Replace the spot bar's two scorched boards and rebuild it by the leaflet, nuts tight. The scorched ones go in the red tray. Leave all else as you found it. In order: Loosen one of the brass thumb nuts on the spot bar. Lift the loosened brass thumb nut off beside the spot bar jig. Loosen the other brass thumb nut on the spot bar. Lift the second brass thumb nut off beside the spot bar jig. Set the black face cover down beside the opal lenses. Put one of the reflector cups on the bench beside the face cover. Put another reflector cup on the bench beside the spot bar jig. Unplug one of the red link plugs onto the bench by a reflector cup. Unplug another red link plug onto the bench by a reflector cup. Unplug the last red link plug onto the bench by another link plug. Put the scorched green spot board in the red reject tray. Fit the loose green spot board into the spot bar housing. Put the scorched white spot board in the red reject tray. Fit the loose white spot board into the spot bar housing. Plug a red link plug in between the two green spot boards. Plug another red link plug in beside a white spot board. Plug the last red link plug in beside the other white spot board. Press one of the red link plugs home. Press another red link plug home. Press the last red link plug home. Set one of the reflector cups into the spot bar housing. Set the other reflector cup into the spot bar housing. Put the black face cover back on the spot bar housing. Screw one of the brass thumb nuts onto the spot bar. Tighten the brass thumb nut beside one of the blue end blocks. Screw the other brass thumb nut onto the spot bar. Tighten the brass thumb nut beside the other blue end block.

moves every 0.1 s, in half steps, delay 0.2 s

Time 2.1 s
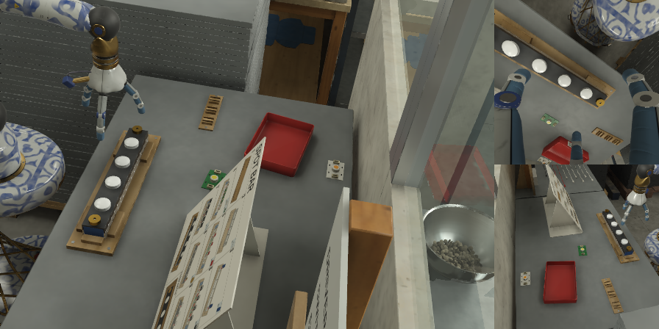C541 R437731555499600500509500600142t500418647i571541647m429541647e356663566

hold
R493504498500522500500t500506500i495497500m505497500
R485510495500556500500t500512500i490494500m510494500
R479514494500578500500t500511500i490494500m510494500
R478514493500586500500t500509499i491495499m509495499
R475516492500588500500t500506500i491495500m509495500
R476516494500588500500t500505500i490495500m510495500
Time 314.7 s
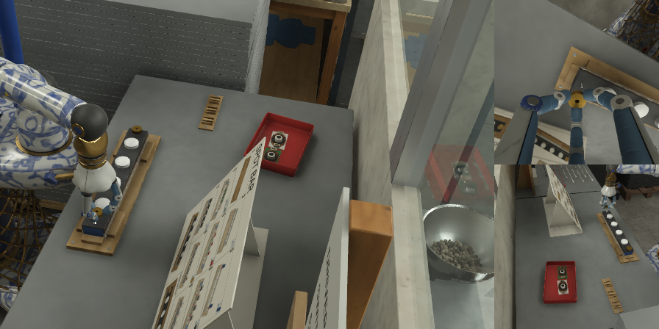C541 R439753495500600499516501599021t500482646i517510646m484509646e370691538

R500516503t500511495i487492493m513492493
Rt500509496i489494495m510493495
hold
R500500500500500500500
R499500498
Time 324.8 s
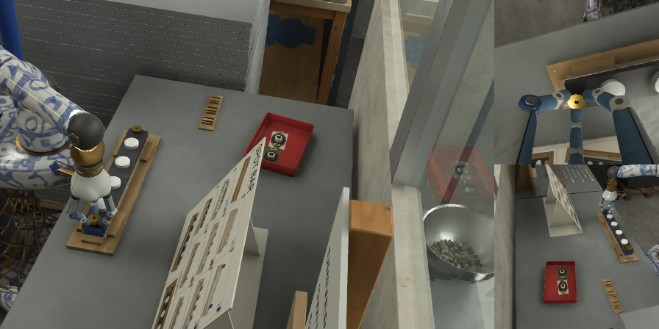C541 R436761496500600500584500554021t500481646i516509646m483509646e371686543

R500498500500612497500
R501498502500612497500
R501498502500610500500e521486519
R501498502500610500500
R501498502500610500500
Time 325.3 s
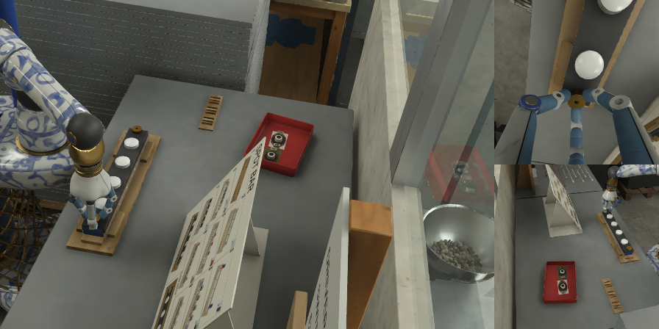C541 R436761496500600500588500453021t500481646i516509646m484509646e377680549

R501498502500612500500
R500498500500612497500e517490514
R500496500499612498500
R500498500500612500500
R500498500500612500500
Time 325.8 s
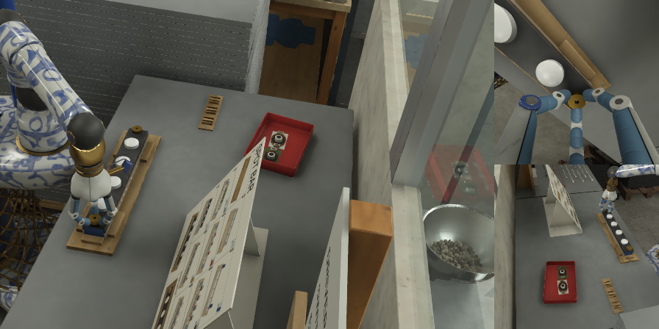C541 R436761496500600500505500400021t500481646i516509646m484509646e383677554

R500498500499612498500e513494512
R500498500499612498500
R500498500502612499500
R500498500502610499500
R500498500500612500500e513496510
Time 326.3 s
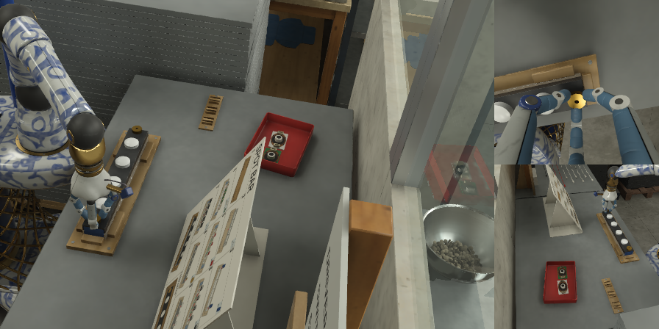C541 R436761496500600500416500446021t500481646i516509646m484509646e388675557

R500498500500604500500
R500498500500566500500
hold
hold
R500496500500500500500
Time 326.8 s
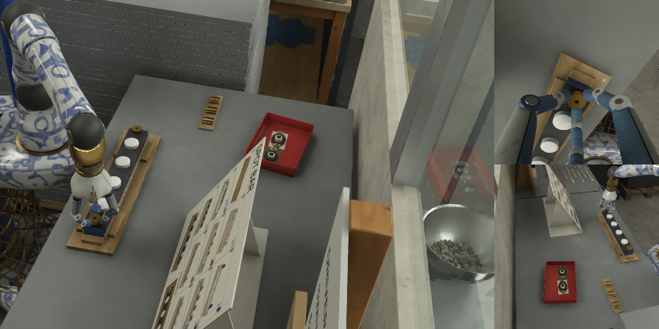C541 R436761496500600500403500524021t500481646i516509646m484509646e392674560

Rt500509496i489493494m511494494
R499498498500496500500t500503498i496497498m504498498
R499498498500494500500t500499500i501500500m499500500
Rt500499500i501501500m499500500
R500498500500494500500t500499500i502501500m499501500
R500498500500476500500t500498500i502501500m499501500
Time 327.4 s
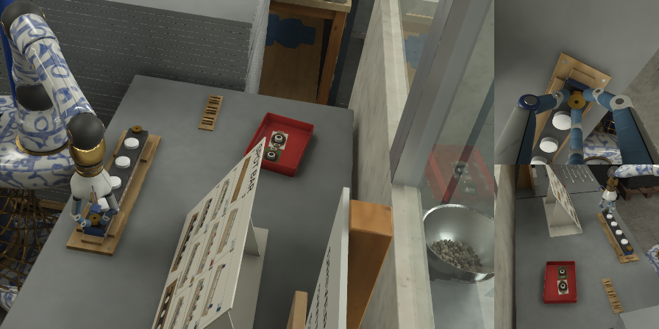C541 R436761496500600500402500522024t500480646i517510646m483510646e392674560

R500498500498454501500t500497500i502501500m499501500
R500500500498426501500t500498500
R498500501500402500500i502501500e482504489
R498500501500390500500m499501500
R500500500500388500500t500499500
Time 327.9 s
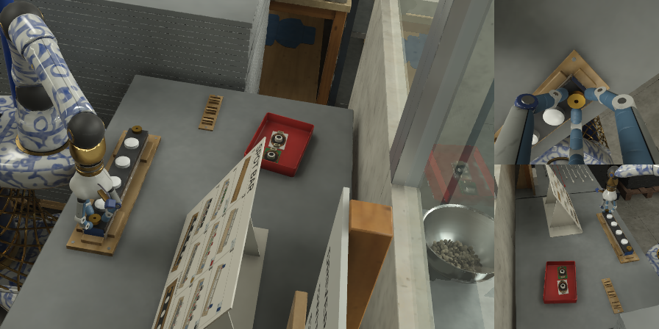C541 R436760496500600500401500488029t500477646i520511647m481511646e391674559

R503500500501388502500m499501500e483508486
R500500500500388503500m499501500
R499500498498390501500
R500500500500388500500e478508484
R500500500500388500500
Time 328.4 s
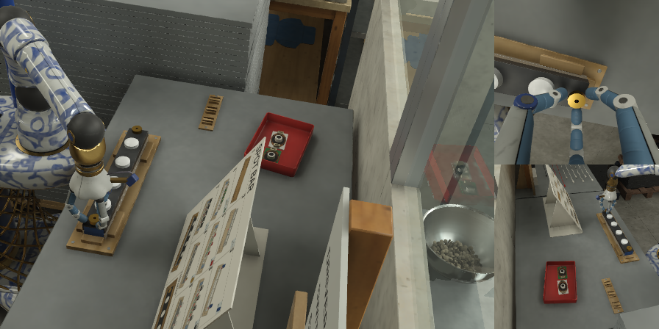C541 R436760496500600500470500405032t500476646i521512647m479512646e386676556

R500500500500388500500
R501500502501388502500e477512480
R500500500501390502500
R499500498500390500500
R500500500500388500500e475516480
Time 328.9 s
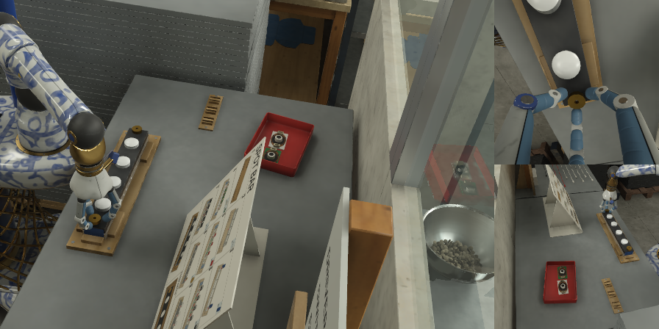C541 R436760496500600500567500426033t500476646i521512647m479512646e381678552

R500500500498388501500
R500500500498390501500e475520477
R501500502500388500500
R500500500501390502500
R500500500498388501500e478526474
